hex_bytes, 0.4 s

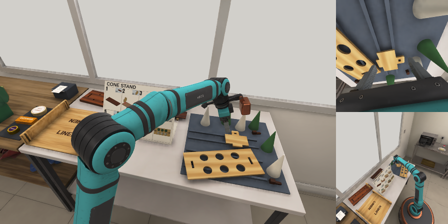R 302 597 675, 35 94 -6, 13 1 99, 82. Camera 700, 0 61 79, 100 -1 0

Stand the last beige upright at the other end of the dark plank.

8147AA91780780681D403
